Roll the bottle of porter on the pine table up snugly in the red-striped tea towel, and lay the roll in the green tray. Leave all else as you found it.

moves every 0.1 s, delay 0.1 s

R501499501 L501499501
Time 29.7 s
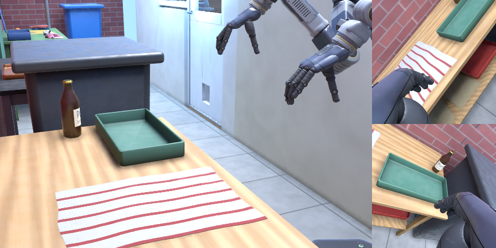C518 R546549586500600500400500499096t515488623i521606624m504606625r487607622l472604602e624552573 L583566500500600500600500501096t515512623i521394624m504394625r487393622l472396602e655575494

Le496502505
Le492506514
Le489508518
Le489507518
Le490506516
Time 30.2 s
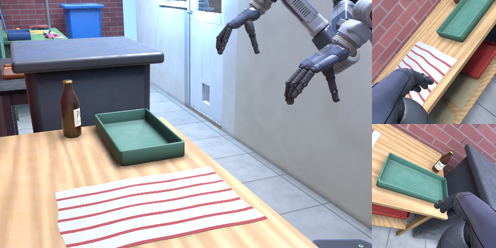C518 R546549586500600500400500499096t515488623i521606624m504606625r487607622l472604602e624551573 L583566500500600500600500501096t515512623i521394624m504394625r487393622l472396602e652577499

Le492504512
hold
hold
hold
R501501501 L501501501
R501507501e500508500 L501507501e500508500
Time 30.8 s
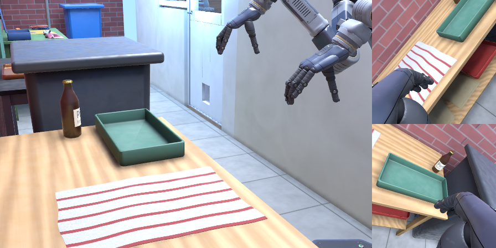C518 R546549586500600500400500499096t515488623i521606624m504606625r487607622l472604602e624551573 L583566500500600500600500501096t515512623i521394624m504394625r487393622l472396602e649579504

R501516501e500516500 L501515501e499516498
R501522501e500522500 L501521501e500522501
R501524501e501523501 L501524501e502523507
R501523502e501523501 L501524501e502522507
R501518502e499520500 L501519501e500520498
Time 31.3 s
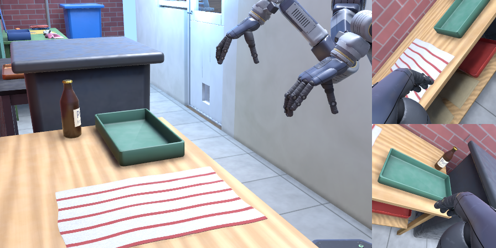C518 R546558586500600500400500499096t515488623i521606624m504606625r487607622l472604602e624560573 L583575500500600500600500501096t515512623i521394624m504394625r487393622l472396602e650587506

R501511501e497514498 L501511501e497515488
hold
hold
hold
hold
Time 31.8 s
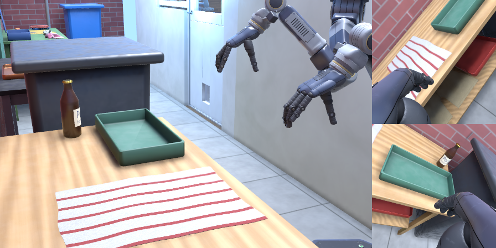C518 R546563586500600500400500499096t515488623i521606624m504606625r487607622l472604602e624566573 L583581500500600500600500501096t515512623i521394624m504394625r487393622l472396602e649594504

hold
hold
R500498501499500501500
R497494502498501502500e496501502
R494490504497502504500e492501505
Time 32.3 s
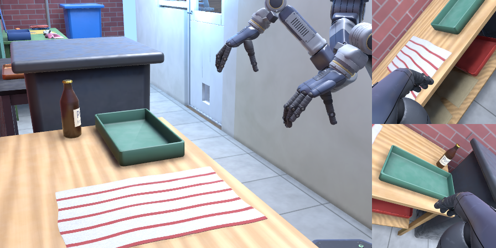C518 R545562586499600499400499500096t515488623i521606624m504606625r487607622l472604602e623566573 L583581500500600500600500501096t515512623i521394624m504394625r487393622l472396602e649594504

R491487505496503506500e489502507
R488482506495504508500e486502508
R486478506494504509500e484502510
R485474507493504510500e481502513
R484472508492504511500e480503516
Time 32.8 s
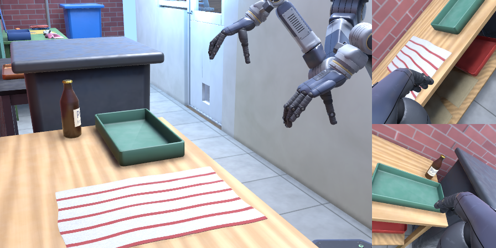C518 R538554588486599491401486506096t515488623i521606624m504606625r487607622l472604602e617567577 L583581500500600500600500501096t515512623i521394624m504394625r487393622l472396602e649594504

R484469509491504512500e479503519
R485467509491504513500e478503523
R487466509491503514500e477504526
R489465508490502514500e477504529
R492466507490501513500e477503533
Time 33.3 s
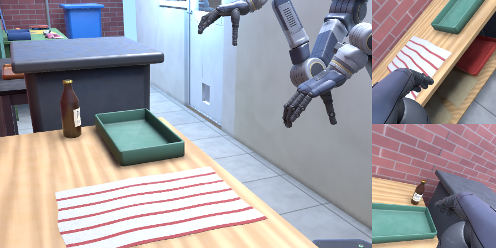C518 R529536591462590477408466517096t515488623i521606624m504606625r487607622l472604602e605568588 L583581500500600500600500501096t515512623i521394624m504394625r487393622l472396602e649594504

R494469506491500512500e479503536
R497473504492499510500e481503539
R499478503492498509500e484503542
R501484503493497507500e488503544
R503491503495497505500e491503546
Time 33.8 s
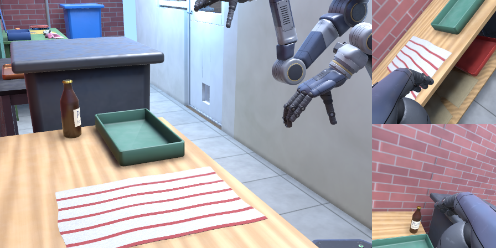C518 R525520592446575462416451522096t515488623i521606624m504606625r487607622l472604602e592570612 L583581500500600500600500501096t515512623i521394624m504394625r487393622l472396602e649594504

R504497505497499503500e494502547
R504505509e498502547
R503511513500502499500e503502547
R503517517501504498500e507502547
R503521520502505497500e511502546
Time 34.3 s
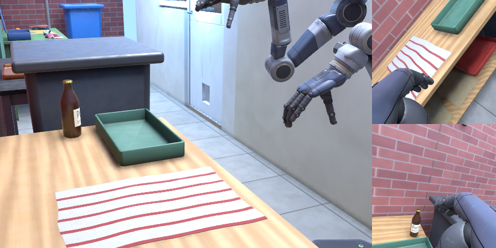C518 R526523597445574461417450524096t515488623i521606624m504606625r487607622l472604602e591571633 L583581500500600500600500501096t515512623i521394624m504394625r487393622l472396602e649594504

R503525522503505497500e514501544
R504528523504506496500e517500542
R506531523503506495500e520500538
R507532523502506494500e522500535
R509533523502506493500e522499531
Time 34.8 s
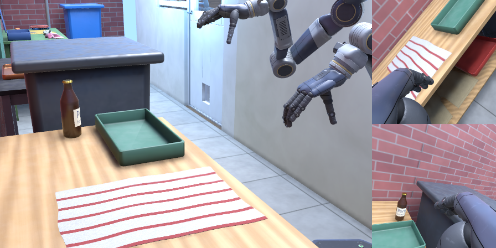C518 R529540610447580472416456532096t515488623i521606624m504606625r487607622l472604602e602572660 L583581500500600500600500501096t515512623i521394624m504394625r487393622l472396602e649594504

R510533522501506493500e523499528
R511533520501506493500e523499525
R512531519500505493500e523498522
R513529517499505493500e522498519
R514527515499505493500e520499515
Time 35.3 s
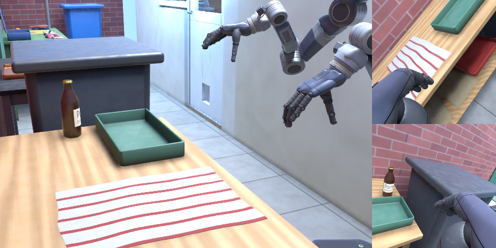C518 R534557621455586478415465540096t515488623i521606624m504606625r487607622l472604602e612572671 L583581501500600500600500501096t515512623i521394624m504394625r487393622l472396602e649594504

R514525513499504493500e518499512
R513522511499504494500e517499511
R511518509499503495500e514499509
R510514508499503496500e512499507
R508511506498502497500e509498504
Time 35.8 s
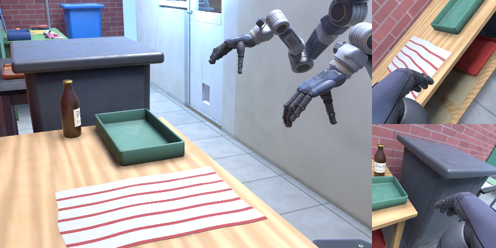C518 R540569627463590479415476547096t515488623i521606624m504606625r487607622l472604602e623572678 L583581501500600500600500501096t515512623i521394624m504394625r487393622l472396602e649594504

R506508503499501497500e506499503
R504505502e502500501
R502501501500501500500e500500501
Re499499500
R501499499500500500500
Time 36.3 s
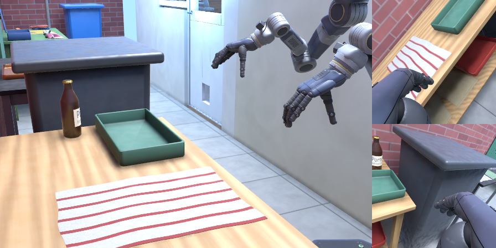C518 R542572629465591478415479549096t515488623i521606624m504606625r487607622l472604602e626572680 L583581501500600500600500501096t515512623i521394624m504394625r487393622l472396602e649594504

hold
hold
B504502503
B512507507
B521512513
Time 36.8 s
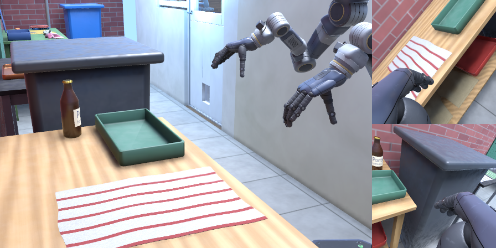C518 R542572627465591478415479548096t515488623i521606624m504606625r487607622l472604602e625571679 L583580500500600500600500502096t515512623i521394624m504394625r487393622l472396602e649594504

B530517518
B538522524
B544526528
B549530531
B553532533
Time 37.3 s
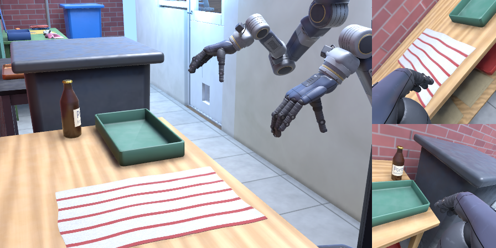C518 R518572605467591475411479541096t515488623i521606624m504606625r487607622l472604602e600571665 L570581481500600500599500510096t515512623i521394624m504394625r487393622l472396602e637594492

B556534536
L501500499 B557534537
B558535537
B556534535
B553532533
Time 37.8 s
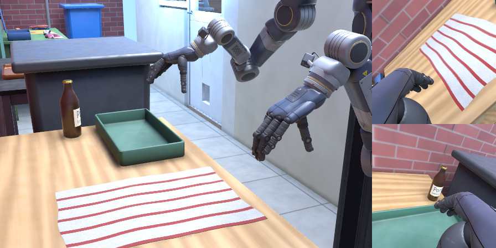C518 R485573563471591471406479528096t515488623i521606624m504606625r487607622l472604602e559571636 L553581448500600500597500524096t515512623i521394624m504394625r487393622l472396602e619594469

B549529531
B543525528
B536521523
B529517518
B521512513
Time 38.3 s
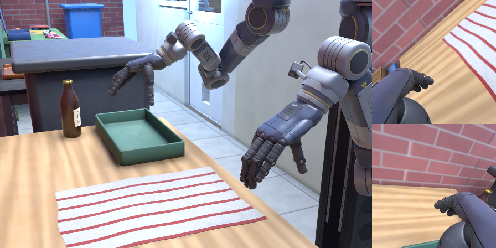C518 R463572527474591468404479518096t515488623i521606624m504606625r487607622l472604602e525571604 L544581420500600500594500534096t515512623i521394624m504394625r487393622l472396602e606594446

B512507508
hold
hold
R501499503
hold
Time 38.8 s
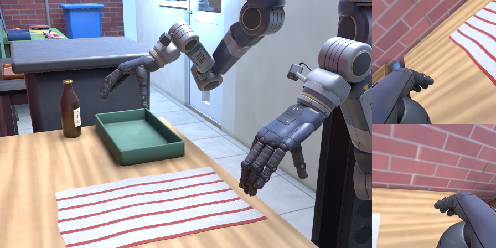C518 R462572523475591468404479517096t515488623i521606624m504606625r487607622l472604602e522571600 L544580417500600500593500536096t515512623i521394624m504394625r487393622l472396602e604594443

hold
hold
hold
hold
R499501508498502501500 Lt500498501i500502501m500502500r500503500l500502501
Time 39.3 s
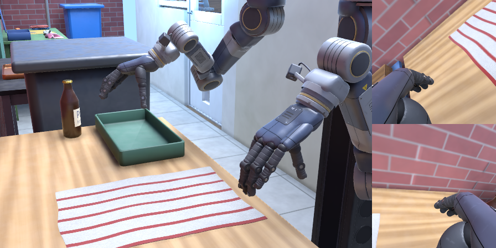C518 R461572523475591468404479517096t515488623i521606624m504606625r487607622l472604602e522571600 L543581417500600500593500536096t515512623i521394624m504394625r487393622l472396602e604594443

R495503515496505502500 Lt500490501i500510501m500511500r500511500l500508504
R491505525493509503500 Lt500489501i500511501m500512500r500512500l500508504
R488507532491512504500e538516505 Lt500487500i500512500m500512500r500512500
R486508537489513505500e542516502 Lt500488500i500511500m500512500r500512500l501506503
R485509539489513506500e542517497 Lt500487500i500511500m500512500r500512500l501513503
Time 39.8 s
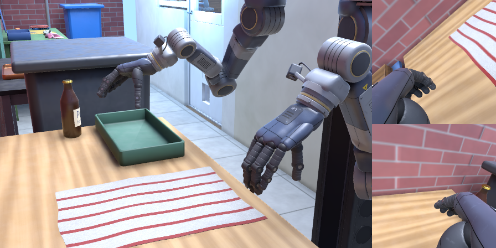C518 R455575537463584460409477536096t515488623i521606624m504606625r487607622l472604602e539579602 L543581417500600500593500536070t515496624i521411626m504410625r488410622l472405607e604594443

R485509539489514506500e538516492 Lt500488500i500511500m500512500r500512500l500511502
R486509538489514505500e532514489 Lt500495500i500504500m500505500r500505500l500507501
R485509538489514505500e527512486 Lt500497500i500505500m500505500r500504500l500505500
R485509539489514505500e522511484 Lt500502500i500501500m500501500
R485509539489514505500e517510483 Lt500493499i500505499m500503499r500502500
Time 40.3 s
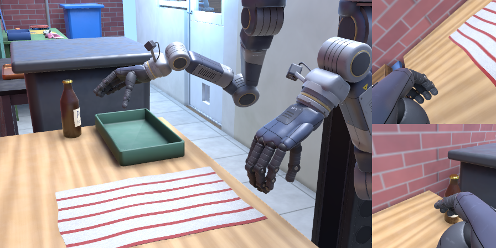C518 R446580555447572456423479560096t515488623i521606624m504606625r487607622l472604602e553585598 L543581417500600500593500536049t515486624i521421626m504421625r488421622l473419609e604594443

R485509538489514506500e512510483 Lt500498500i500502500m500501500l500501500
R485509538489514506500e507509484 Lt500493500i500504500m500503500
R486509538489514505500e502507485 Lt500501500i500499500m500500501
R485508537489514505500 Li500499500
R485508537489514505500e494508479 Lm500499500
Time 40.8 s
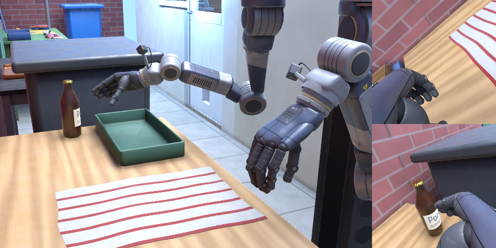C518 R436584576429557458443488581096t515488623i521606624m504606625r487607622l472604602e559589590 L543581417500600500593500536042t515482624i521424625m504423626r488422622l473420609e604594442

R486508536490514505500e491509477
R488509532491512505500e491505485
R491506524493509504500
R494503517495507502500
R498501509498504501500
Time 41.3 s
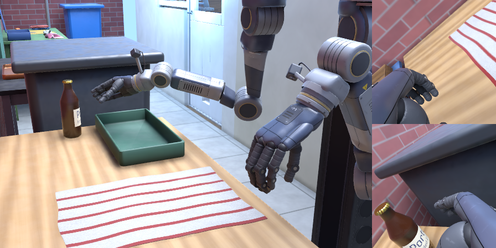C518 R428588593417545466462499592096t515488623i521606624m504606625r487607622l472604602e556592582 L543581417500600500593500536045t515483624i521423625m504423625r488422622l473420609e604594443

R500499502
hold
hold
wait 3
R502499500
L502499500
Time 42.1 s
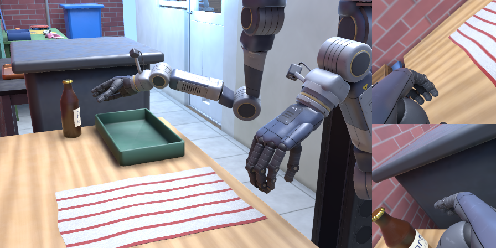C518 R428588594416544468464500593096t515488623i521606624m504606625r487607622l472604602e555592583 L543581417500600500593500536045t515483624i521423625m504423625r488422622l473420609e604594443

hold
hold
R501499500 L501500500
R497501498t500508501i500492501m500492500r500492500l500494503
R490504496t500512501i500488501m500488500r500488500l500491505
R479510493t500507501i500494501m500489500r500489500
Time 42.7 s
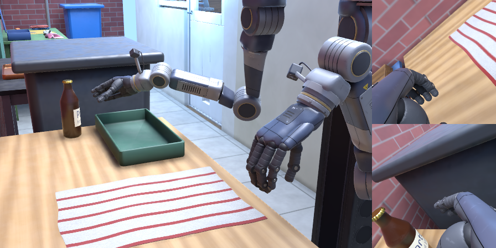C518 R427589594416544467464500593093t515493624i521600625m504602625r488602622l472601604e553592583 L543581417500600500593500536045t515483624i521423625m504423625r488422622l473420609e604594443

R469515490t500505500i500496500m500495500r500495500l500499500
R465518487t500504500m500500501l501498501e469491509
R465517487t500512501i500494500m500499500e468490506
R470514489t500502500i500501500e471491502
R478510491t500497500i500501500e478493500
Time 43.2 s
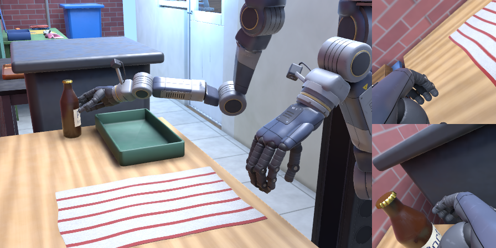C518 R411597588416544467464500593075t515503625i521592626m504595626r488594622l472596607e541588586 L543581417500600500593500536045t515483624i521423625m504423625r488422622l473420609e604594443

R488506495
R496502498
hold
hold
hold
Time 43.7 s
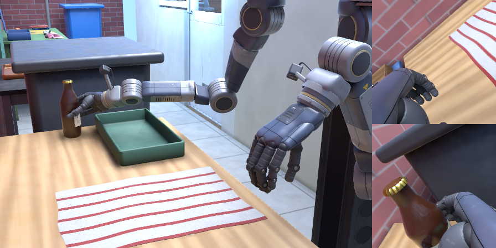C518 R404600586416544468464500593078t515500625i521593626m504593625r488594622l473594607e534586586 L543581417500600500593500536045t515483624i521423625m504423625r488422622l473420609e604594443

hold
Rt500502500i500497500m500496500r500496500l500496501
Rt500503500i500496500m500495500r500495500l500496502
Ri500496500m500495500r500495500l500496501
Rt500503500i500496500m500495500r500495500l500492501
Rt500503500i500496500m500495500r500495500
Rt500503500i500496500m500495500r500495500l500495500
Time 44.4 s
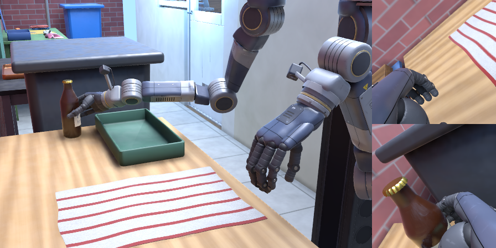C518 R404600586416544468464500593068t515504625i521588626m504586625r488587622l473585609e534586586 L543581417500600500593500536045t515483624i521423625m504423625r488422622l473420609e604594443

Rt500503500i500496500m500495500r500495500l500496500
Rt500503500i500496500m500495500r500495500l500496500
Rt500503500i500496500m499500500r500495500l500495500
Rt500504500i500495500m500501500r499500500l500496500
Rt500499500i500495500r500501500l500496500
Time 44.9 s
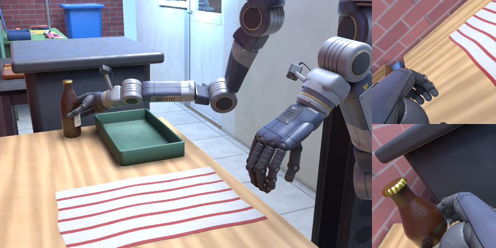C518 R404600586416544468464500593059t515508625i521582626m504582626r488581622l473579609e534586586 L543581417500600500593500536045t515483624i521423625m504423625r488422622l473420609e604594443

Ri500499500l500496500
Rt501513499i500494499m500496499r500498500l500502500
Rt502528496i500486498m500492499r500496500
Rt503538492i499480496m500489498r500495499
Rt502536492r501494499
R502497500t502538490i499477495m500486497l500497500 L500501500
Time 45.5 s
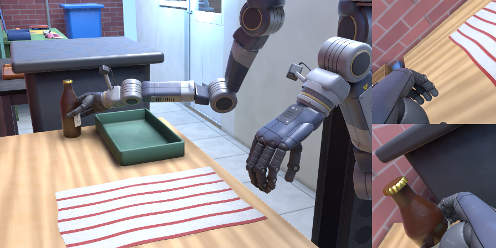C518 R404600585416544468464500593054t515511624i521579625m504582625r487582622l473578609e534586586 L543581417500600500593500536045t515483624i521423625m504423625r488422622l473420609e604594443

R502489499501499500500 L496505497
R503478498502498499500 L491510494
R503461496505496499500 L485517490501500500500
R506452492507494497500e493487520 L479523487
R511454485509492496500e493487520 L477525485501500501500
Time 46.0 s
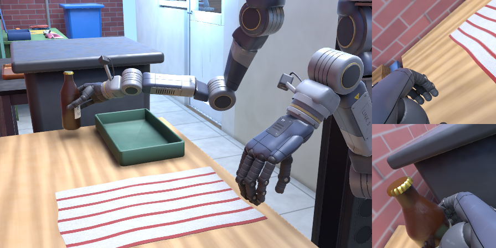C518 R405589584419548467460496591053t514511624i520578625m503581625r488581621l473575609e534585589 L538586414501600501593499536045t515483624i521423625m504423625r488422622l473420609e604594445

R516464477512491495500e496490515 L478524486
R521478468513490494500e500495508 L483518489
R524489463514489494500e503498504 L489512492
R526497460514489494500e503501501 L496506495
R527500459514489494500e502501500
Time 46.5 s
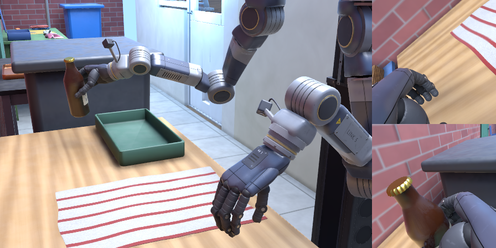C518 R417578567432565467441479578053t514511624i520578625m503581625r488581621l473575609e533581595 L528597408500600502593499536045t515483624i521423625m504423625r488422622l473420609e603594445

R527502459514489494500e499500500
R527502459514489494500e495499499 L501499500
R527502458514489493500e491497499
R527501458514488493500e487495498
R527501459514489493500e484494497
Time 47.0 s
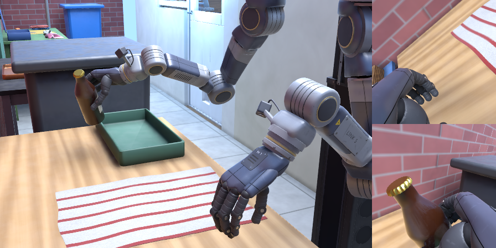C518 R431580547446579473426469559053t515511624i520578625m503581625r488581621l473575609e532581595 L528596408500600501593500536045t515483624i521423625m504423625r488422622l473420609e603594445

R527501459514489493500e479492494
R527501458514489494500e476491492
R527502458514489494500e473491488
R526502458514489493500e471490483
R526502458514489493500e469488479
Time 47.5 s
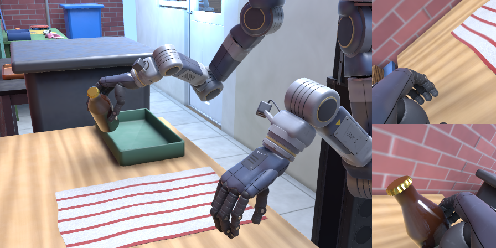C518 R446583524460591486412466534053t515511624i520578625m503581625r488581621l473575609e521577590 L528597408500600501593500536045t515483624i521423625m504423625r488422622l473420609e603594445

R527502458514489494500e470488474
R528502458514489493500e471488469
R527502458514489493500e473487465
R527502458514489493500e476486461
R527502458514489494500e480487458
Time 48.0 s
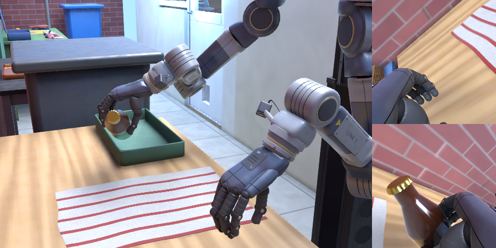C518 R461585502473596504404472506053t516511624i520578625m503581625r488581621l473575609e506571575 L528596407500600501593500536045t515483624i521423625m504423625r488422622l473420609e603594446

R527503458514489494500e484487456
R527503458513489493500e488486454
R527505459513489493500e492486454
R526513461514489494500e498490456
R524521464514489494500e504494460
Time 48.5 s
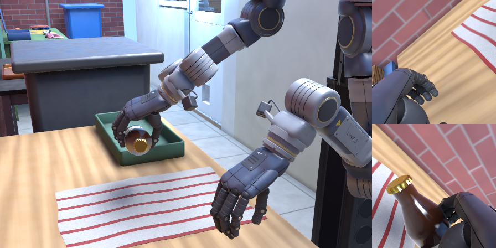C518 R475589480481595525403486480053t516511624i521578625m503581625r488580621l473575609e498564550 L528597407500600501593500536045t515483624i521423625m504423625r488422622l473420609e603594446

R519531471511491495500e508499470
R513536480509493496500t499538491i500478496r499495500e510504480
R509531489506494497500e508505488
R505521494504496498500
R503509497
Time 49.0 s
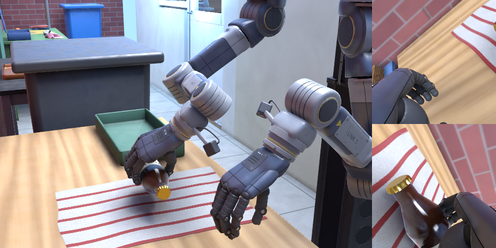C518 R483607468484590541407499464053t516511624i521578625m503581625r487580622l473575609e503564534 L528597407500600502593500536045t515483624i521423625m504423625r488422622l473420609e603594445

hold
hold
hold
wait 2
R500498502t498538490m501487497r501494499
L501499502
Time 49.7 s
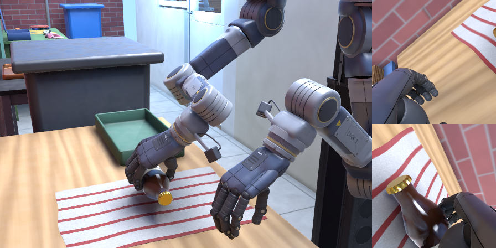C518 R484607468484590541407500464053t516511624i521578625m503581625r487580622l473575609e503564534 L528597407500600502593500536045t515483624i521423625m504423625r488422622l473420609e603594445

hold
hold
hold
R501502501501500500500
R500507501502500500500
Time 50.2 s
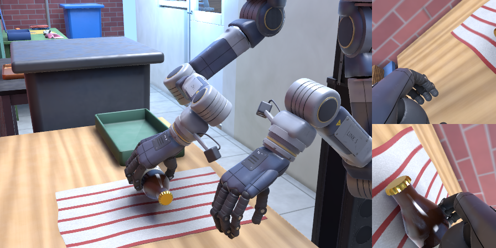C518 R484608468484590541407500464053t515511624i521578626m504581625r487581622l473575609e503564534 L528597407500600502593500536045t515483624i521423625m504423625r488422622l473420609e603594446

R500510500502499501500
R500510500502499501500
R501509500502500501500
R501507500502500501500
R501503501
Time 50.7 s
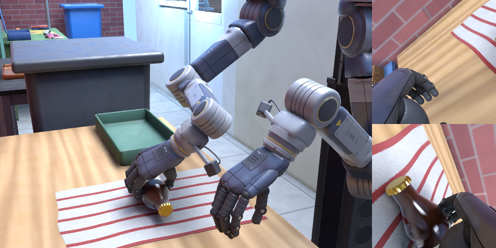C518 R483614468483588545407500463053t515511624i521578626m504581625r488581622l473575609e505566533 L528597407500600502593500536045t515483624i521423625m504423625r488422622l473420609e603594446

R500500501
hold
hold
R501500502t499529494i499484497m501490498r500496499
Rt499510499i500495499m500497499r500499500
Rt500499500i500501500m500501500r500501500l500501500
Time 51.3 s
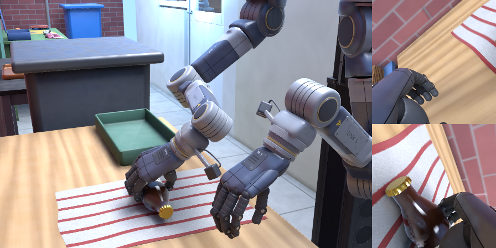C518 R483615468482587545407500463054t514511624i521578625m504581625r487581621l473575609e505566533 L528597407500600502593500536045t515483624i521423625m504423625r488422622l473420609e603594446

Rt501498500i500502500m500502500r500502500l500503500
Rt500498500i500503500m500503500r500503500l500504500
Rt500497500i500504500m500504500r500504500l500505500
Rt500491500i500511500m500511500r500511500l500515498
Ri500511500m500509500r500509500l500515498
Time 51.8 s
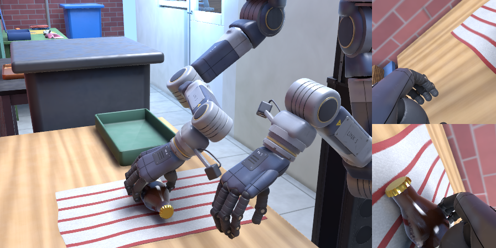C518 R483615468482587545407500463061t514507624i521582625m504584625r487584622l472579609e505566533 L528597407500600502593500536045t515483624i521423625m504423625r488422622l473420609e603594446

Rt500496500m500505500r500505500
Ri500502500
R500498501t500501500
R500491501498500499500
R500483501495500499500
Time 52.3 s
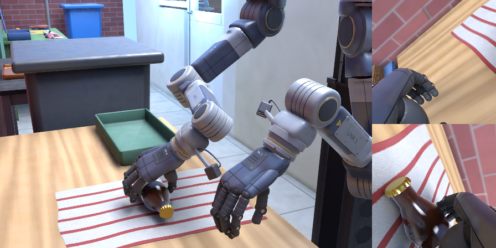C518 R483614468482588545407500463077t514500624i521592626m504593625r487593622l472594607e505566533 L528597407500600502593500536045t515483624i521423625m504423625r488422622l473420609e603594446

R500473502493500498500e491494510
R500467503491500497500e490492511
R500471503492501497500
R501481502495501498500
R501490501498500499500
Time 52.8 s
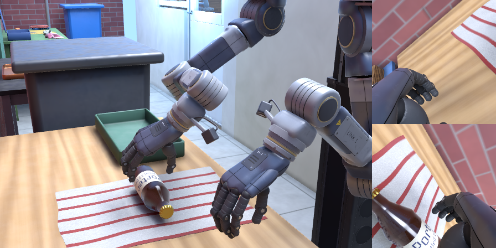C518 R483601468487594533407500464077t514501624i521592626m504593625r487593622l472594607e501563537 L528596408500600502593500536045t515483624i521423625m504423625r488422622l473420609e603594446

hold
hold
R500499501
hold
Le496501501
Le492502505
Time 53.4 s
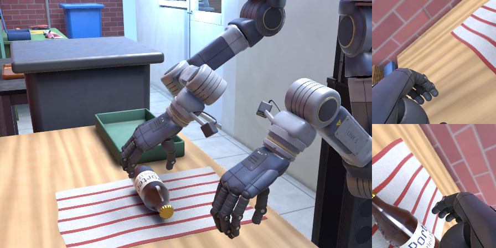C518 R483599468487594532407500464077t514501624i521592626m504593625r487593622l472594607e501563538 L528596407500600502593500536045t515483624i521423625m504423625r488422622l473420609e602595446

L500499502e491502507
Le491501507
Le492501507
Le493501506
Le493501505
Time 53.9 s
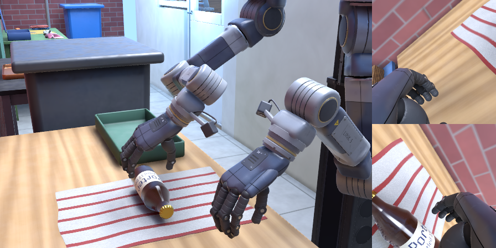C518 R483599468487594532407500464077t514501624i521592626m504593625r487593622l472594607e501563538 L528596408500600502593500536045t515483624i521423625m504423625r488422622l473420609e598595450

hold
hold
hold
hold
Le497500502
hold
